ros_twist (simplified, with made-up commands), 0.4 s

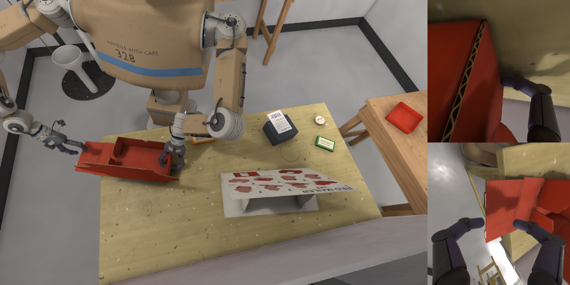R 378 -283 51, 8 51 -86, -12 86 50, 47, tips 0 -32 130, 0 31 131. L 374 101 9, 62 -18 -76, 3 98 -20, 5, tips 0 10 129, 0 -12 127. Base. Camera 595 296 889, -40 -2 -91, -16 99 5

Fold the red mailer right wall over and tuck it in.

right_twist: {linear: {x: -0.004, y: 0.032, z: -0.057}, angular: {x: 0.00, y: -0.03, z: 0.01}}
right_gripper: {position: 0.047}
right_thumb: {thumb_x: 0.000, thumb_y: 0.000, thumb_z: 0.000}
right_index: {index_x: 0.000, index_y: 0.000, index_z: 0.000}
left_twist: {linear: {x: 0.000, y: 0.000, z: 0.000}, angular: {x: -0.08, y: -0.01, z: 0.00}}
left_gripper: {position: 0.000}
left_thumb: {thumb_x: 0.000, thumb_y: 0.000, thumb_z: 0.000}
left_index: {index_x: 0.000, index_y: 0.000, index_z: 0.000}
cmd_vel: {linear: {x: 0.000, y: 0.000}, angular: {z: 0.000}}
